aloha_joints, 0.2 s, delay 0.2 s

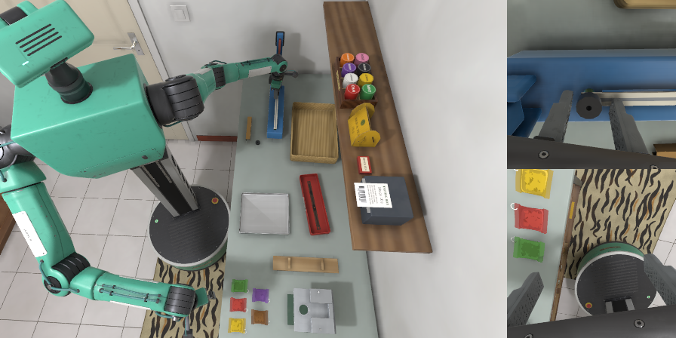R joints 50 3 -66 74 46 -96 60, 570 74 196, 0 0 -100, 0 -100 0, 110. L joints -54 18 83 55 59 -75 -46, -317 750 89, 0 -1 -100, 81 -59 1, 40. Torso joints 866. Base. Camera 678 285 1229, -45 13 -88, 35 94 -4
[-0.944, 0.322, 1.447, 0.958, 1.023, -1.315, -0.806, 0.37, 0.871, 0.046, -1.151, 1.298, 0.801, -1.668, 1.056, 1.00, 0.866, 0.000, 0.000, 0.000]

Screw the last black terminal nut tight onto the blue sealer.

[-1.014, 0.260, 1.397, 1.123, 1.092, -1.331, -0.669, 0.37, 0.871, 0.047, -1.150, 1.298, 0.801, -1.668, 1.055, 1.00, 0.866, 0.000, 0.000, 0.000]
